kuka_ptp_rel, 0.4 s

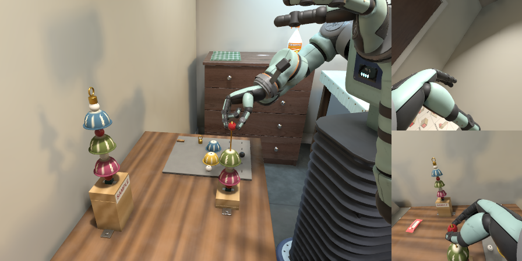R joints 57 12 -43 110 40 -114 153, 522 74 222, 38 66 -65, 84 -55 -6, 6, tips 12 26 105, 13 53 106, 6 37 57. L joints 44 18 18 132 20 -81 105, 545 315 475, 94 -35 1, -33 -88 -34, 81, tips 13 10 103, 18 -89 104, 3 -90 105. Torso joints 233. Base. Camera 690 601 483, -13 -88 -45, -99 16 -1

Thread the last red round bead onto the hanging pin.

R: PTP_REL {A1 -5.24, A2 0.21, A3 -3.03, A4 -2.38, A5 -8.51, A6 8.78, A7 -3.09}
R: GRIP(0.0)
L: PTP_REL {A1 -0.15, A2 -0.01, A3 0.00, A4 0.00, A5 -0.04, A6 0.15, A7 -0.01}
